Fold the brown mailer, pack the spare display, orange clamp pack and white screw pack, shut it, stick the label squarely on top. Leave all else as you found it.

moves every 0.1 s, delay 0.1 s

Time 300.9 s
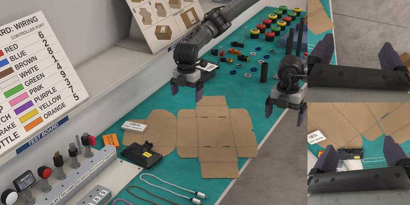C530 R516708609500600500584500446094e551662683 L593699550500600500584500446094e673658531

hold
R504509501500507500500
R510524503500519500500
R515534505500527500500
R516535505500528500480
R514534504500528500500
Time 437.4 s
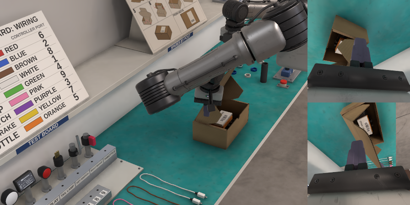C530 R557680634500600500577500436000e624648679 L531710580497600509405494529000e491644509

R467505475500486500500e456496492 L495502501492521498500
R476504482500490500500e470500491 L496501500494514498500
R488503490 L499501500497507499500
hold
R500500500499500501500
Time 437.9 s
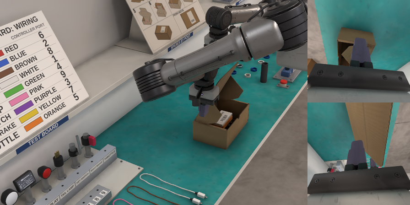C530 R546682626501600501586500449000e610648675 L529710580500600500414500551000e489640513

L500500500500500500500
hold
R503501499
R515506491
R527513482500501500500
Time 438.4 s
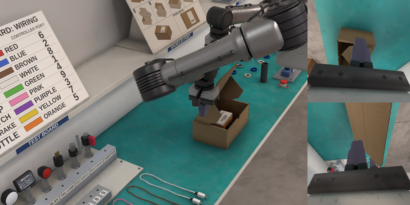C530 R549683624500600500586500450000e612649675 L529710580500600500414500551000e489640513

R533518479 L501500499
R533520480
R531524481
R529527482 L500501504
R527530484 L498506521
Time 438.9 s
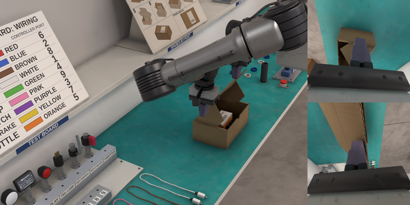C530 R565693614500600500586500449000e620655673 L530710580500600500414500551000e489640513

R524532486 L496511541
R522535488 L496514551
R520537489 L496514551500501500500
R517539490 L496514551
R513540493 L498515551e523505544
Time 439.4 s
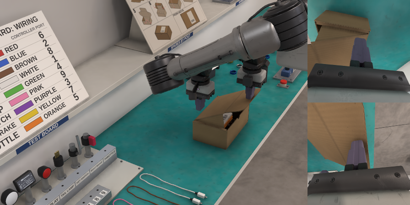C530 R577712607500600500586500449000e630662668 L528717603500600500414500552000e495643530

R510541495 L503518549
R507541496 L506521547
R504533498501500500500 L510527541
R501525499501500501500 L511531534
R498518501502500504500 L510530518
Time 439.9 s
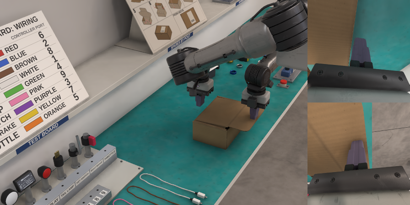C530 R581734605499600501586501449000e636669662 L531731629501600499414501552000e517651556

R496515502504500507500 L507525504
R494513504505500508500 L503516498
R493512505505500508500
R491510506505500508500
R490508506505500508500
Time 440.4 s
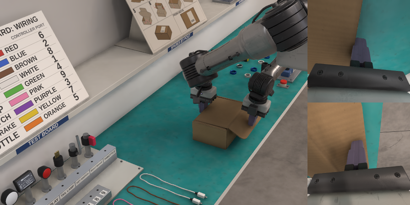C530 R579740606487599508585515450000e638670660 L533738630500600500414500552000e523654558

R489505507505500508500
R488503507504500507500
R487500508504501507500
R487496508504501507500
R488493507504500506500e496498503
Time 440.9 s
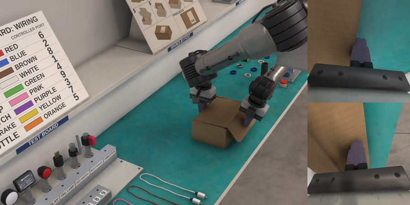C530 R574741609474595516582531451000e639672659 L532738630500600500414499551000e523654558

R490490506503500505500
R492488505
R495486503
R495483503500501500500
R494482503500500499500
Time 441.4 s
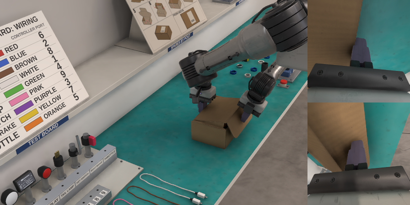C530 R572735610471594518581534452000e638670661 L532738630499600500414499551000e523654558

R493481504499500499500
R492480505499500499500
R491481506
R490482506
R489483507500501500500
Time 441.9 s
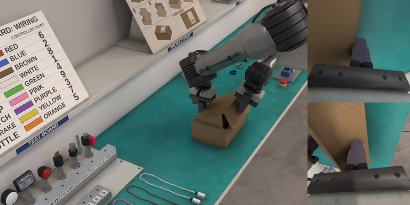C530 R569726612473595517582532452000e636668663 L532738630500600500414499551000e523654558

R489486507
R489493507502500503500
R490500506503500506500
R491503506503500506500
R493505505503500505500
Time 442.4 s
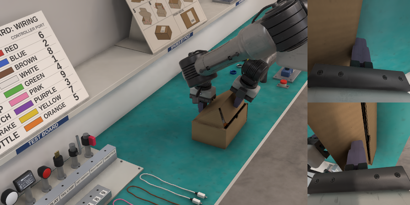C530 R564723614469593519580537452000e634667665 L533738630500600500414499551000e523654558

R498510501
R505516497
R509519495
R510518495e504504495
R509511495e502502497
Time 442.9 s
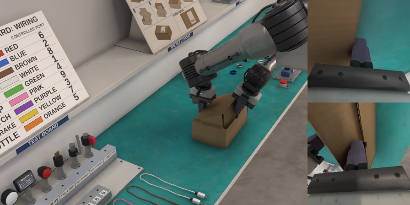C530 R566730613465592521579540453000e636669662 L533738630500600500414500552000e523654558

R509504495500500499500
R506501496
hold
hold
hold
hold
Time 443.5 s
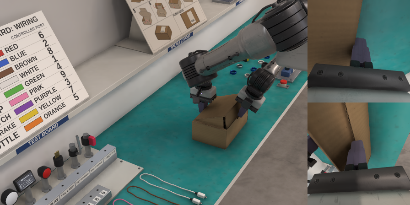C530 R569732612466592521579540453000e637669661 L533738630500600500414500552000e523654558

hold
hold
L501501500
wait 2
L498485496
L495470493e473484490
L492465491
L495467489501500499500
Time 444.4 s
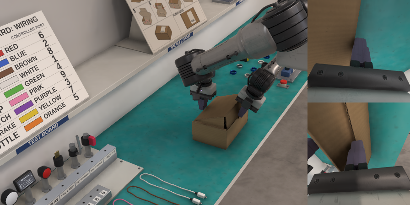C530 R569732612466592521579540453000e637669661 L532732629500600500414500552000e517651556

L504474482504500497500
L511481476506500496500
L517488472507500496500
L520493472507500495500
L521498472507500495500
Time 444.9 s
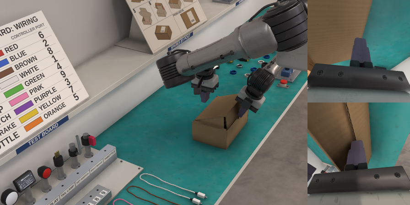C530 R569732611466592521579540453000e637670661 L535718618504600509414499552000e504647543

L520501474507500496500e492507473
L515507482504500497500
R502499501 L510513491
R513496501 L508515497
R524492502 L507515497
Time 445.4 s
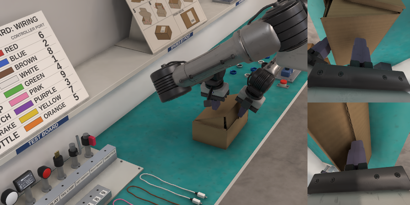C530 R569732612466592521579540453000e637669662 L544721607511598518414500552000e501651531

R527489507 L506514497
R524487513 L505513497
R522486516 L504513498
R521486516 L503512498
R518489513 L502511498
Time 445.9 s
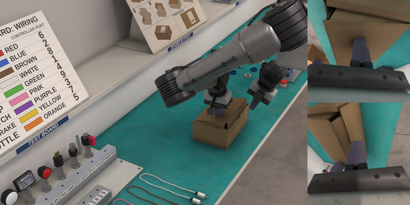C530 R583725617466592521579540453000e651660669 L547729606511598518414500552000e505656531

R513492509 L502510499
R506496504 L501508499
L501507499
hold
hold
